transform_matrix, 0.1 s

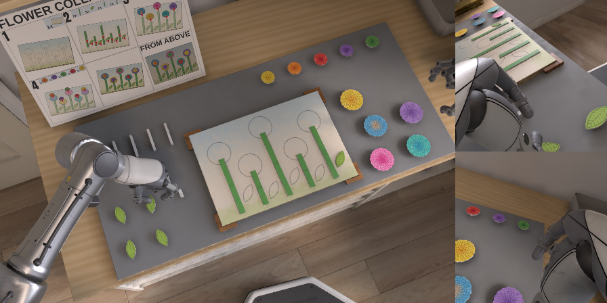R 568 -368 160, 2 28 -96, 100 -9 0, 40, tips 13 12 129, 16 89 130, 7 47 80, -11 44 72. L 508 301 61, -28 1 -96, 3 100 0, 9, tips 17 -33 123, 18 -69 124, 7 -47 80, -11 -43 71. Base. Camera 250 194 1089, 31 -7 -95, -24 -97 0
right matrix: 0.084 0.996 0.022 0.568 0.956 -0.087 0.281 -0.368 0.282 -0.003 -0.959 0.160; gripper: 0.040; thumb: 0.013 0.012 0.129; index: 0.016 0.089 0.130; middle: 0.007 0.047 0.080; ring: -0.011 0.044 0.072
left matrix: -0.959 0.031 -0.281 0.508 0.029 1.000 0.012 0.301 0.281 0.004 -0.960 0.061; gripper: 0.009; thumb: 0.017 -0.033 0.123; index: 0.018 -0.069 0.124; middle: 0.007 -0.047 0.080; ring: -0.011 -0.043 0.071
base: 0.000 0.000 0.000

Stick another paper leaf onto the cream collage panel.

right matrix: 0.084 0.996 0.021 0.568 0.956 -0.087 0.280 -0.368 0.281 -0.003 -0.960 0.160; middle: 0.007 0.047 0.081
left matrix: -0.958 0.008 -0.285 0.508 0.007 1.000 0.006 0.317 0.285 0.004 -0.958 0.053; thumb: 0.016 -0.032 0.123; index: 0.018 -0.068 0.124; middle: 0.007 -0.047 0.081
